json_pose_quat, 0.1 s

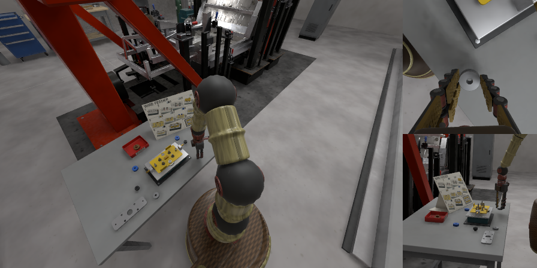R 437 -197 61, 0 -1 -100, 90 -43 0, 38. Base. Camera 35 137 924, 47 -42 -77, -66 -75 0
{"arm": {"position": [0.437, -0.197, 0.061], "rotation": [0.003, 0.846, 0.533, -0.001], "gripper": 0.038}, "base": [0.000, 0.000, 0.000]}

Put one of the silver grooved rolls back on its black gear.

{"arm": {"position": [0.451, -0.172, 0.113], "rotation": [-0.001, 0.873, 0.488, -0.002], "gripper": 0.030}}
